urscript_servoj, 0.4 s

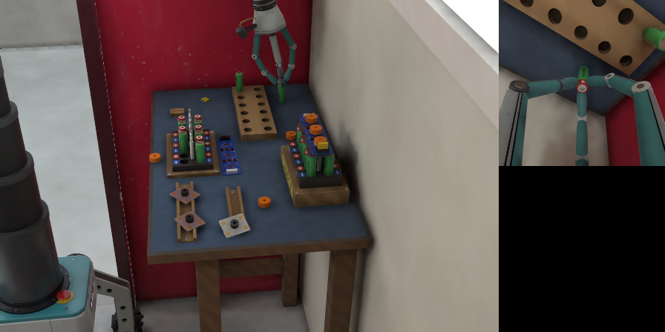R joints 69 -20 -96 36 66 -69 -27, 677 200 62, 21 0 -98, 1 100 0, 14, tips 0 -13 199, 13 7 199, -11 6 199. Torso joints 455. Camera 410 -1320 804, 10 83 -55, 99 -12 -1
servoj([1.2101, -0.3406, -1.6771, 0.6291, 1.1500, -1.1977, -0.4764])
rq_move(235)
set_thumb([0.000, -0.013, 0.199])
set_index([0.013, 0.007, 0.199])
set_middle([-0.011, 0.006, 0.199])
set_torso([0.455])

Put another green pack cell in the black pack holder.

servoj([1.2600, -0.2639, -1.6386, 0.8032, 1.1360, -1.2782, -0.4068])
rq_move(254)
set_thumb([0.000, -0.005, 0.196])
set_index([0.002, 0.002, 0.195])
set_middle([0.000, 0.000, 0.196])
